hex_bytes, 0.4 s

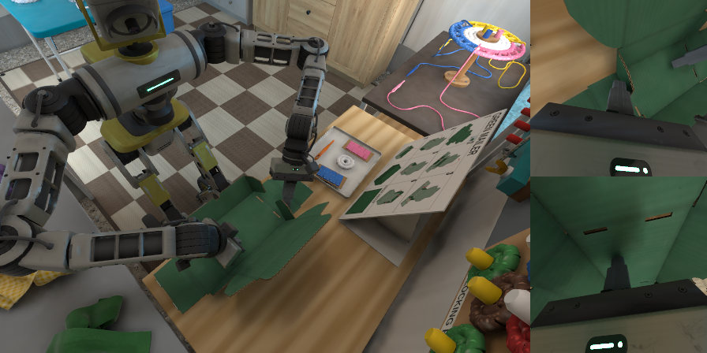R -40 669 254, 33 88 33, -72 2 69, 0. L 95 638 361, -8 83 -55, -98 -16 -9, 0. Base. Camera 687, 5 82 57, 100 -6 0

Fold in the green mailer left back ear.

7FE7F9801800800800FFF8BC90A89D963628AABFFF800800800
